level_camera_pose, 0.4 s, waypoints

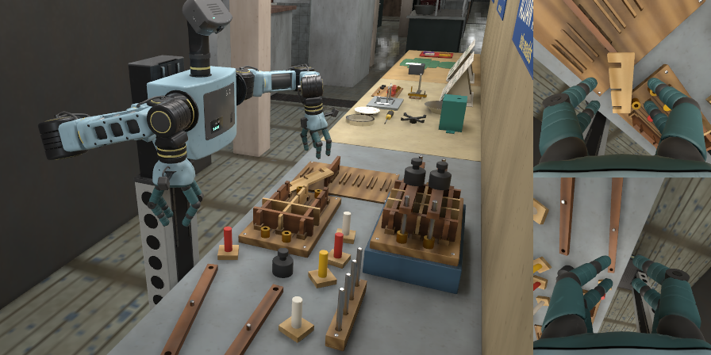R -191 476 899, 0 100 0, -100 0 5, 28, tips 19 -22 131, 19 22 131, -19 22 131, -19 -22 131. L 174 541 1510, 12 99 5, 41 0 -91, 66, tips 19 41 132, 19 -41 132, -19 -41 132, -19 41 132. Base. Camera 693, 0 39 92, 100 0 0
R452619475500600500400500505028t500500500i500500500m500500500r500500500 L543635628512599505541500409066t500500500i500500500m500500500r500500500 B500500500

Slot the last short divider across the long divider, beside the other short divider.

L551647632523597509542499409069t500501500i500499500m500498499r500501500
